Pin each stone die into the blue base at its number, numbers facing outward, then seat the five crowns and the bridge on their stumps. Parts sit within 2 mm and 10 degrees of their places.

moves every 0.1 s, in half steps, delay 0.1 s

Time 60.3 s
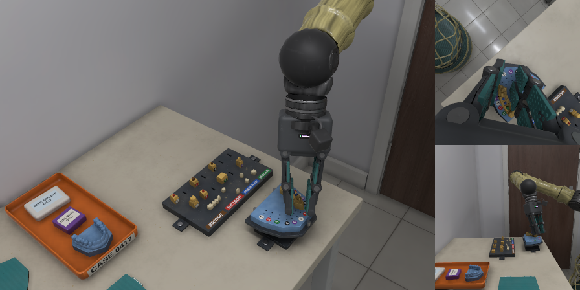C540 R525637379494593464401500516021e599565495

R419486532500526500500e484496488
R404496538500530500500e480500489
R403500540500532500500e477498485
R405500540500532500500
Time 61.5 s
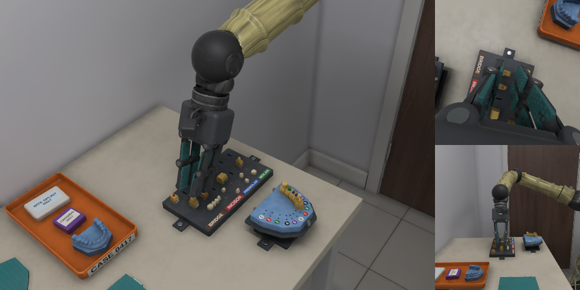C540 R481645397477593472423500564021e586564487

hold
R499498498
R499506498
R499520498
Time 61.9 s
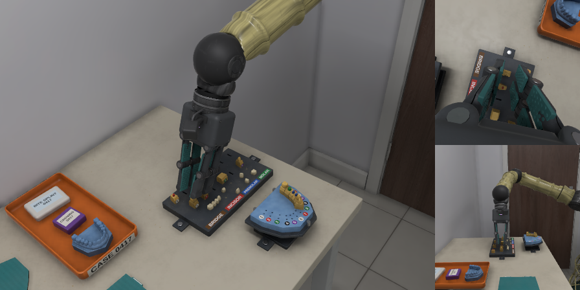C540 R481645397476593472423500564021e586564487

R500528500
R500524500
R500514500
hold
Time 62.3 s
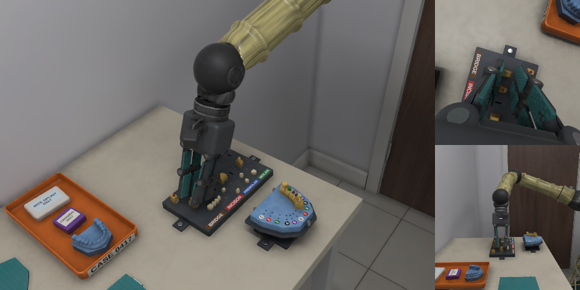C540 R481651397476593472423500564021e585565486

hold
hold
R499500498500500500489
hold
hold
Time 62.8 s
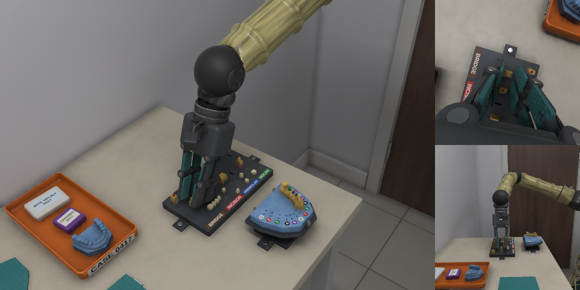C540 R481651397476593472423500564015e585565486

R502500499
hold
R502500499500500500494
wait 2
R500484500e503502503
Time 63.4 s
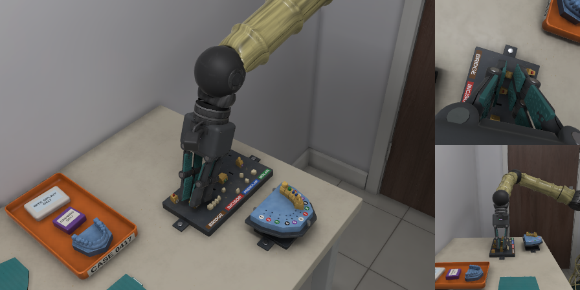C540 R481651397476593471423500564015e585566486

R502468499e507498504
R509446496500498500500e513486503
R520430489500496500500e519478503
R538424480500494500500e526474505
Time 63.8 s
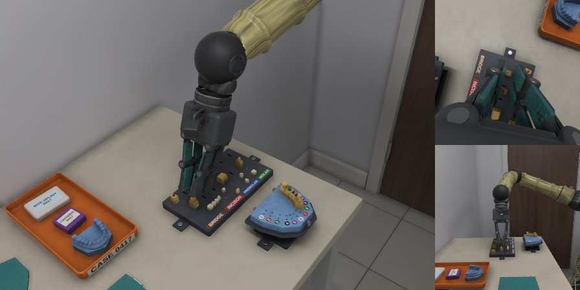C540 R483641396476593471422500563015e588563487

R554430471500492500500e531476508
R573456462499490498500e532482512
R586482457499490498500e528488511
R592496455499490498500e528492513
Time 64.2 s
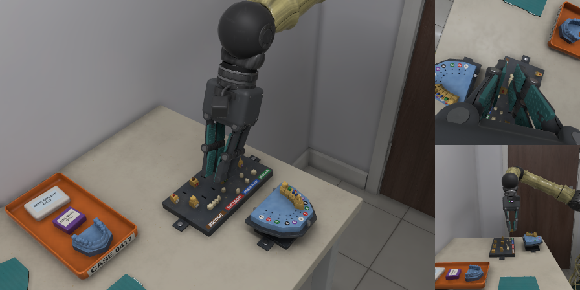C540 R498630389478593470418499558015e595559490

R594500455499490498500e524496512
R595500452499490498500e521496511
R589504454499490498500
R567520466499492498500
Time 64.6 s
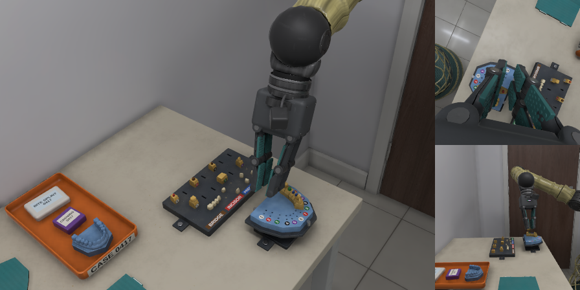C540 R518630379480593468414500552015e601557492

R540538479499494498500
R516540490
R505530497
R502514499
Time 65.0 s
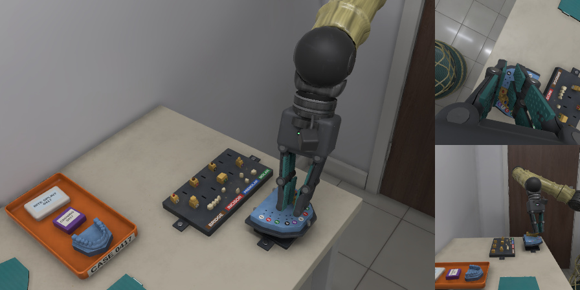C540 R524638376482593467413501549015e600558492

hold
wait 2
R500502500
R501504502
R501504502
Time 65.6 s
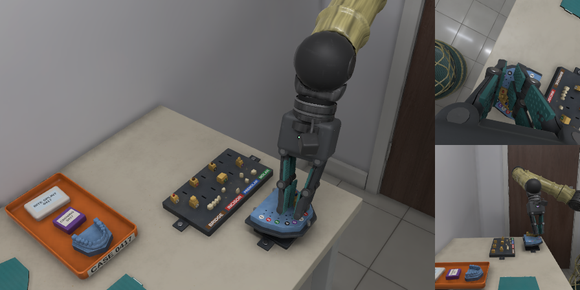C540 R524638376482593467413500549015e600558492

R500502500
R500504500
R502504499
R502506499e499506502
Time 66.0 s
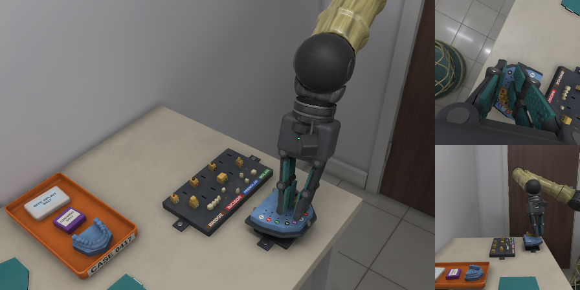C540 R524639377482593467413500549015e600559492

R499510498e494506500
R499512498e494508500
R499510498
R500508500
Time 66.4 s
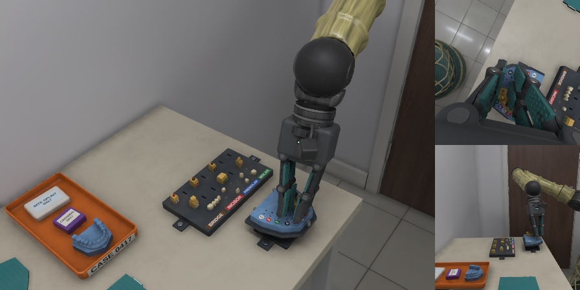C540 R524641377482593468413500549015e599560493

hold
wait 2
R500500500
hold
hold
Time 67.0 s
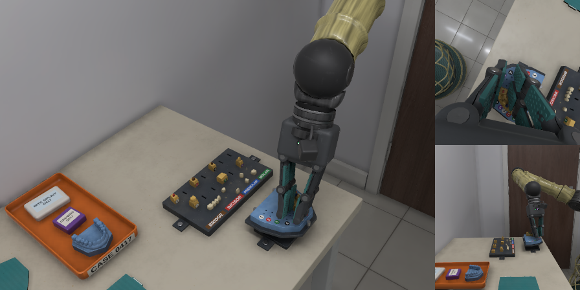C540 R524641377482593467413501549015e599560493

hold
R500500500500500500510
R500500500500500500506
hold
hold
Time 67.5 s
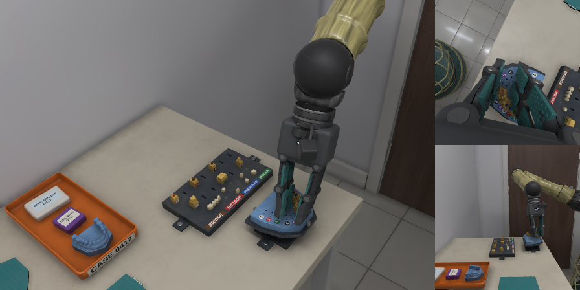C540 R524641377482593467413501549021e599560493

hold
R501498498502500499500
R502498499
hold
hold
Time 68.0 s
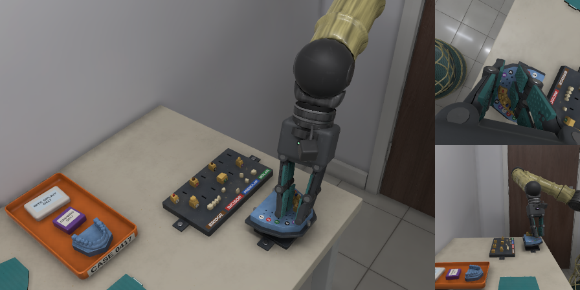C540 R524641377482593468413500549021e599560493

hold
R499500498
R499498498
R500486500
R496472501
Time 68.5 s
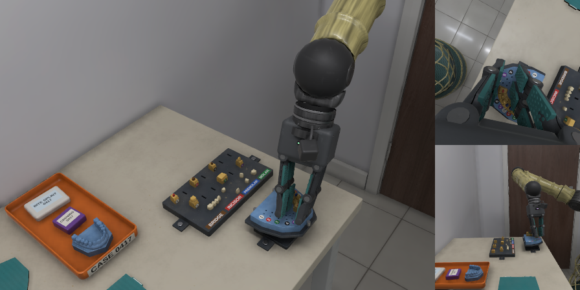C540 R524641377482593468413501549021e599559492

R479466506500502500500
R454470512500504500500
R427482521500506500500e480500489
R410494528500508500500e469506485
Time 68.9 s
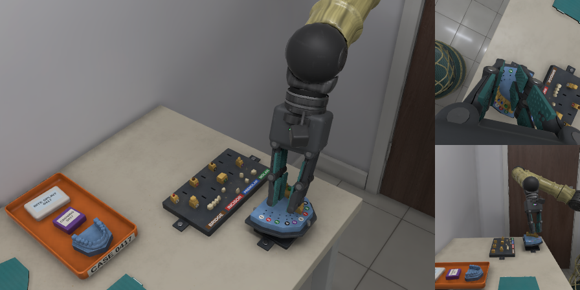C540 R517634379482593468414500551021e598558491

R403500532500508500500e466506482
R401500532501508502500e466506480
R402500530501508502500e463506479
R402500530501510502500e463506477
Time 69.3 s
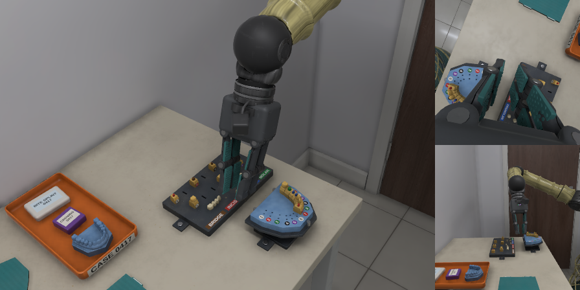C540 R496634386480593469417501556021e590559487

R400500530501510502500e460506473
R404504529501508502500e460510473
R418526526501508502500e461516477
R437550521501508502500
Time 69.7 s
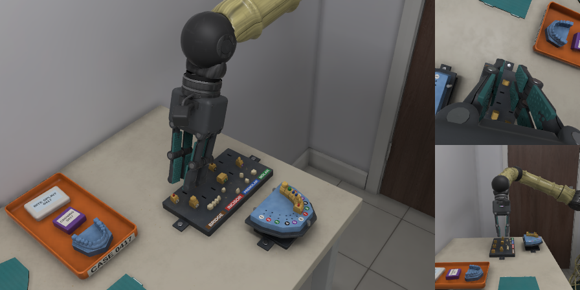C540 R475635393478593470421501561021e581562481

R462552512
R483540505501504504500
R496520501
hold
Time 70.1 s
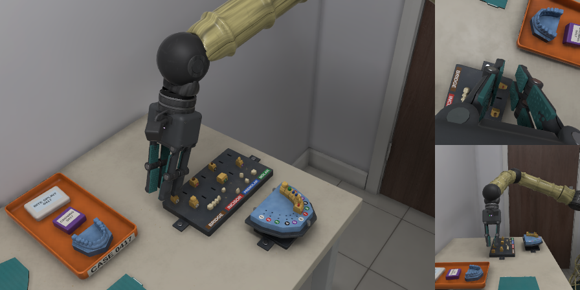C540 R467645395476593472423500564021e577565479

R500500500500500500500
hold
hold
R501512498
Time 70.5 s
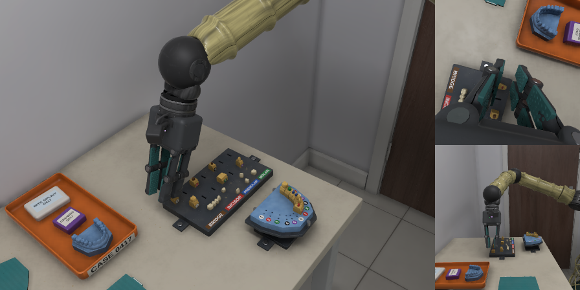C540 R467645395476593472423500564021e577565479

R502526499
R500530500
R500522500
R501510498e499510504
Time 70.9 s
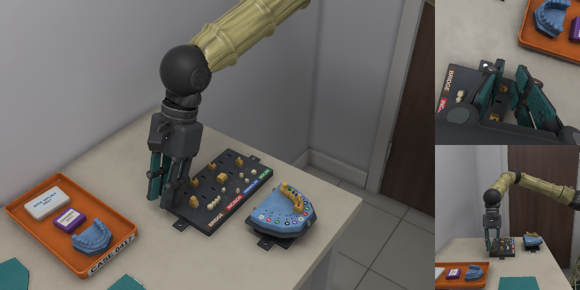C540 R467651396476593472423500564021e576566479

hold
R500500500
hold
R500500500500500500489
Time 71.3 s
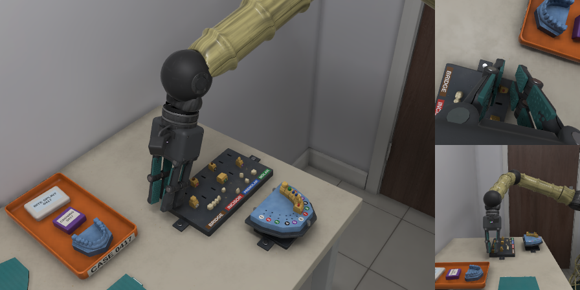C540 R468651395476593472423500564021e576567479

hold
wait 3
R501498498500500500494
hold
hold
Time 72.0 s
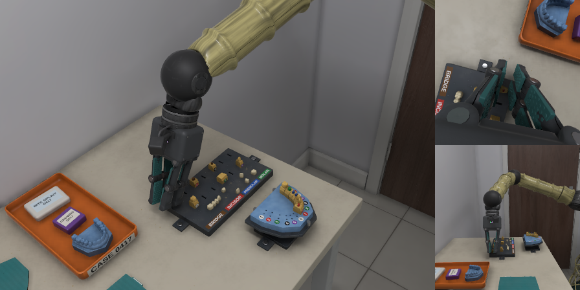C540 R468651395476593471423500564015e576567479

R500500500
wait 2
R499484498
R501468498
R509446496500502500500
R519432493500504500500e522472505
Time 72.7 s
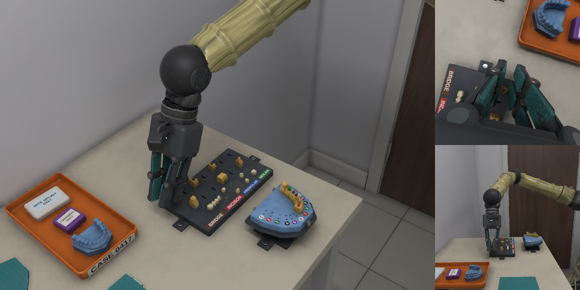C540 R468647395476593471423500564015e578564479

R538424486500504500500e531468508
R556428479500506500500e538464511
R575452472499508498500e543466515
R589480468499508498500e544472517
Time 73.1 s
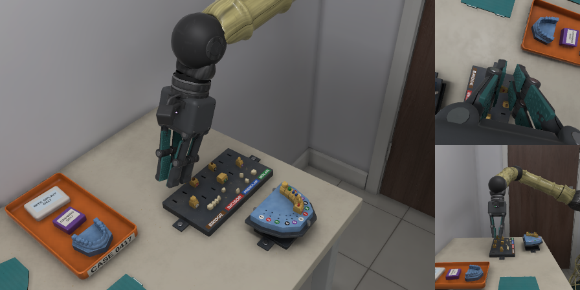C540 R477631392474593472426499567015e586557482

R595498467501506498500e542478518
R596500464499506498500e539480515
R596500464499508498500e537480513
R596500464499508498500e534480510
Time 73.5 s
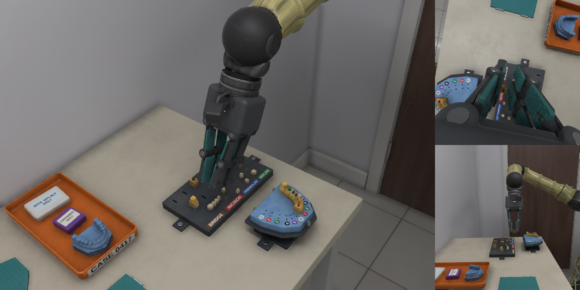C540 R498630384473593474430500571015e595552486

R596500464499506498500e533480508
R590506466500506500500e528482505
R568522474501506498500e513490501
R542536485
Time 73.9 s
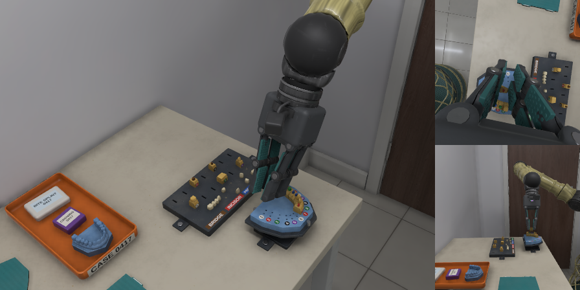C540 R518631377471592475434499575015e601548487

R517538493499500498500
R503528497
R500514500
hold
